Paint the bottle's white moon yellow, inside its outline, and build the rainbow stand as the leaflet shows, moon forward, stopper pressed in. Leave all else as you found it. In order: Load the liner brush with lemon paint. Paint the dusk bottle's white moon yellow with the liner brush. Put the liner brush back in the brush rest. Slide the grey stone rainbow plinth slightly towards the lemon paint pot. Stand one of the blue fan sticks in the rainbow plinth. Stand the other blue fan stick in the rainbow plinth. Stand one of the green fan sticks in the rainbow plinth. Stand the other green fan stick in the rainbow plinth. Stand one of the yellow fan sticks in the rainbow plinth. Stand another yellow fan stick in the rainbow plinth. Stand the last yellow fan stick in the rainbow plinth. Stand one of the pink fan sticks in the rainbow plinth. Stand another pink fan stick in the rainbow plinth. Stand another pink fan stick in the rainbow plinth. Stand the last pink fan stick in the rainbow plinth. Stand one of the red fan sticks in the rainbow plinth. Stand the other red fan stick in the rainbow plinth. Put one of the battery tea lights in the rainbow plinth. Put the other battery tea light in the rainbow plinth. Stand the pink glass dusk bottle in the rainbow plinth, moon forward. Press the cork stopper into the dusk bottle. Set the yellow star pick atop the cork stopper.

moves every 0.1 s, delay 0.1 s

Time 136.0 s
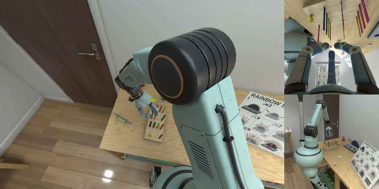C556 R519644315553580471576470558016t500484647i514508647m486508646e522532284 E511556

hold
hold
hold
hold
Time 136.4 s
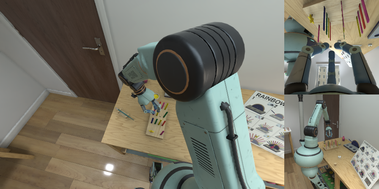C557 R521644315553580470577470556016t500484647i514508647m486508646e524532284 E512557

hold
hold
hold
hold
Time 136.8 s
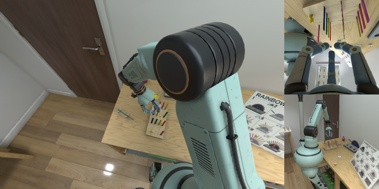C557 R521644315553580470577470556016t500484647i514508647m486508646e524532284 E512557

hold
hold
hold
hold
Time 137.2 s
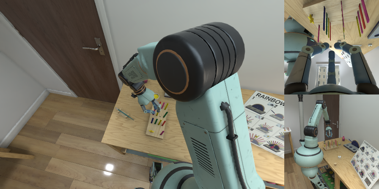C557 R521644315553580470577470556016t500484647i514508647m486508646e524532284 E512557

hold
hold
hold
hold
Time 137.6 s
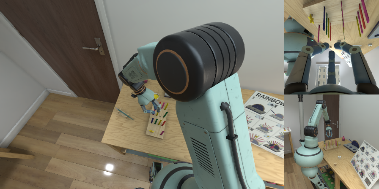C557 R521644315553580470577470556016t500484647i514508647m486508646e524532284 E512557

hold
hold
hold
hold
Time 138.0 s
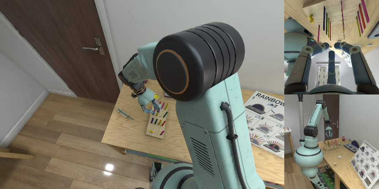C557 R521644315553580470577470556016t500484647i514508647m486508646e524532284 E512557

hold
hold
hold
hold
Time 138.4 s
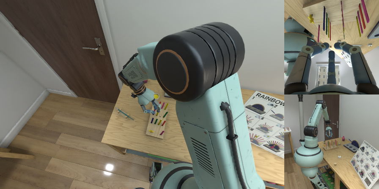C557 R521644315553580470577470556016t500484647i514508647m486508646e524532284 E512557

hold
hold
hold
hold
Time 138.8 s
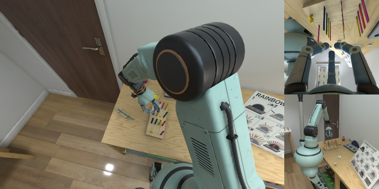C557 R521644315553580470577470556016t500484647i514508647m486508646e524532284 E512557

hold
hold
hold
hold
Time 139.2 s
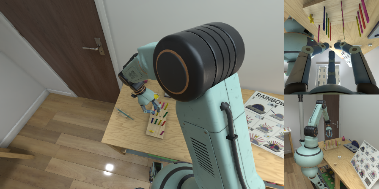C557 R521644315553580470577470556016t500484647i514508647m486508646e524532284 E512557

hold
hold
hold
hold
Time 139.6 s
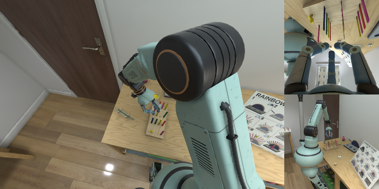C557 R521644315553580470577470556016t500484647i514508647m486508646e524532284 E512557

hold
hold
hold
hold
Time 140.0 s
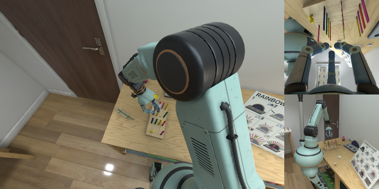C557 R521644315553580470577470556016t500484647i514508647m486508646e524532284 E512557

hold
hold
hold
hold
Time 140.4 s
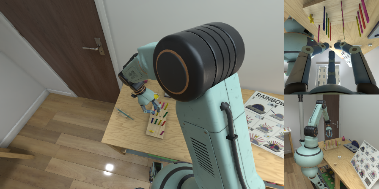C557 R521644315553580470577470556016t500484647i514508647m486508646e524532284 E512557

hold
hold
hold
hold
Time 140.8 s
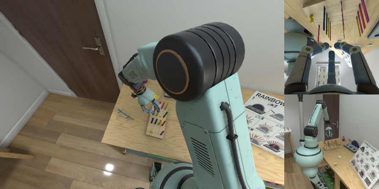C557 R521644315553580470577470556016t500484647i514508647m486508646e524532284 E512557

hold
hold
hold
hold
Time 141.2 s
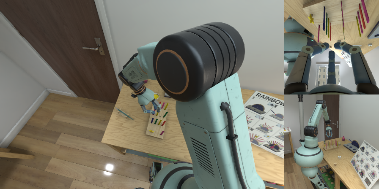C557 R521644315553580470577470556016t500484647i514508647m486508646e524532284 E512557

hold
hold
hold
hold
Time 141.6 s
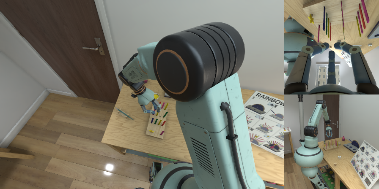C557 R521644315553580470577470556016t500484647i514508647m486508646e524532284 E512557

hold
hold
hold
hold
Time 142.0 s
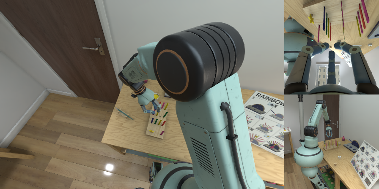C557 R521644315553580470577470556016t500484647i514508647m486508646e524532284 E512557

hold
hold
hold
hold
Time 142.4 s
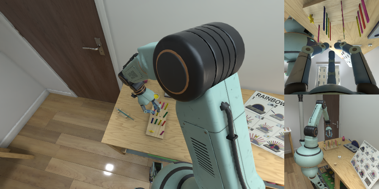C557 R521644315553580470577470556016t500484647i514508647m486508646e524532284 E512557

hold
hold
hold
hold
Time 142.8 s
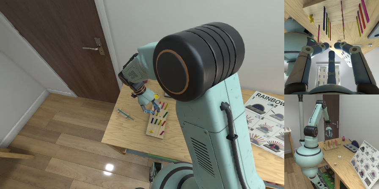C557 R521644315553580470577470556016t500484647i514508647m486508646e524532284 E512557

hold
hold
hold
hold
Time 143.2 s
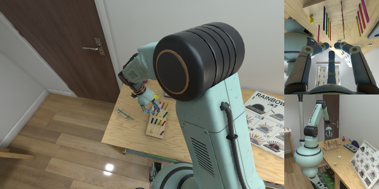C557 R521644315553580470577470556016t500484647i514508647m486508646e524532284 E512557

hold
hold
hold
hold
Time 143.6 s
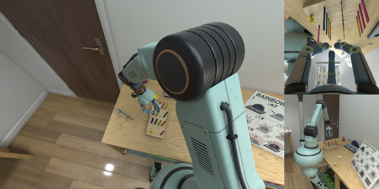C557 R521644315553580470577470556016t500484647i514508647m486508646e524532284 E512557

hold
hold
hold
hold
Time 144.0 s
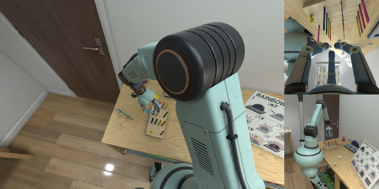C557 R521644315553580470577470556016t500484647i514508647m486508646e524532284 E512557

hold
hold
hold
hold
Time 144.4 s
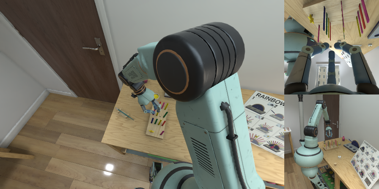C557 R521644315553580470577470556016t500484647i514508647m486508646e524532284 E512557

hold
hold
hold
hold
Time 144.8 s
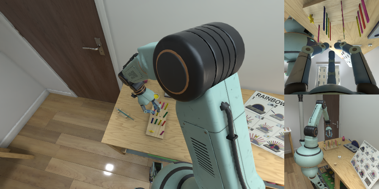C557 R521644315553580470577470556016t500484647i514508647m486508646e524532284 E512557

hold
hold
hold
hold
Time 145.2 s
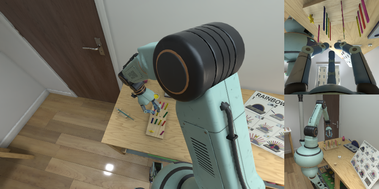C557 R521644315553580470577470556016t500484647i514508647m486508646e524532284 E512557

hold
hold
hold
hold
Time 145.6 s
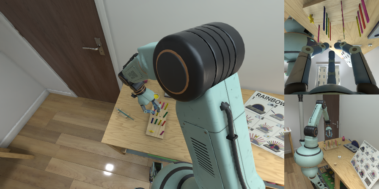C557 R521644315553580470577470556016t500484647i514508647m486508646e524532284 E512557

hold
hold
hold
hold
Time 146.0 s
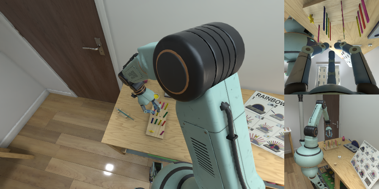C557 R521644315553580470577470556016t500484647i514508647m486508646e524532284 E512557

hold
hold
hold
hold
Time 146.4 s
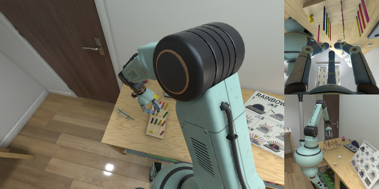C557 R521644315553580470577470556016t500484647i514508647m486508646e524532284 E512557

hold
hold
hold
hold
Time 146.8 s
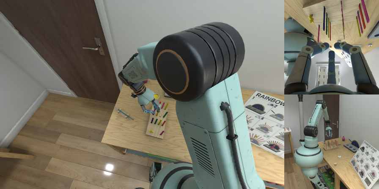C557 R521644315553580470577470556016t500484647i514508647m486508646e524532284 E512557

hold
hold
hold
hold
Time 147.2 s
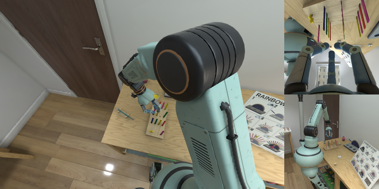C557 R521644315553580470577470556016t500484647i514508647m486508646e524532284 E512557

hold
hold
hold
hold
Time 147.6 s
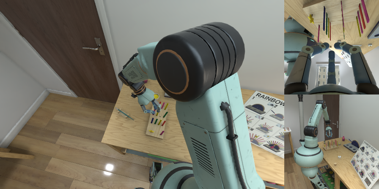C557 R521644315553580470577470556016t500484647i514508647m486508646e524532284 E512557

hold
hold
hold
hold
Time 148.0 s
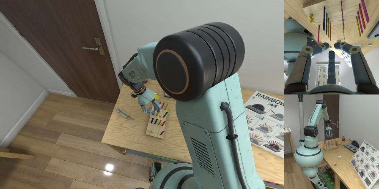C557 R521644315553580470577470556016t500484647i514508647m486508646e524532284 E512557

hold
hold
hold
hold
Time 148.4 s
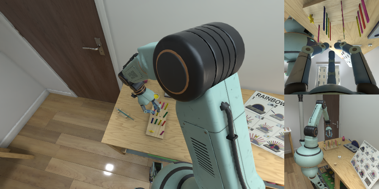C557 R521644315553580470577470556016t500484647i514508647m486508646e524532284 E512557

hold
hold
hold
hold
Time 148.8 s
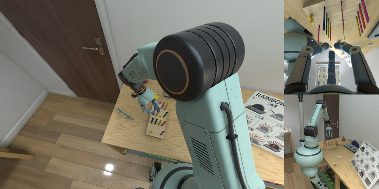C557 R521644315553580470577470556016t500484647i514508647m486508646e524532284 E512557

hold
hold
hold
hold
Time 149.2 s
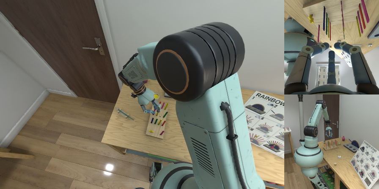C557 R521644315553580470577470556016t500484647i514508647m486508646e524532284 E512557

hold
hold
hold
hold
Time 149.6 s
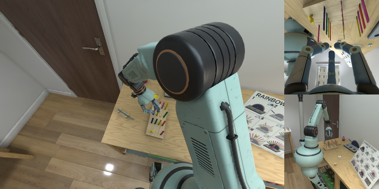C557 R521644315553580470577470556016t500484647i514508647m486508646e524532284 E512557

hold
hold
hold
hold
